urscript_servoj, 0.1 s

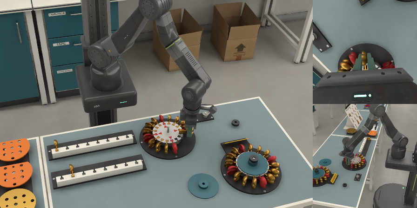R joints -39 46 85 0 48 149, 504 272 42, 1 1 -100, 93 -36 0, 14. Torso joints 484. Base. Camera 1700 -256 1313, -72 23 -65, 27 96 3
servoj([-0.6732, 0.8005, 1.4843, 0.0045, 0.8440, 2.6067])
rq_move(224)
set_torso([0.484])
set_base([0.000, 0.000, 0.0000])

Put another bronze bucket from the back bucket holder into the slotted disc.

servoj([-0.6728, 0.8113, 1.4861, 0.0045, 0.8321, 2.6067])
rq_move(255)
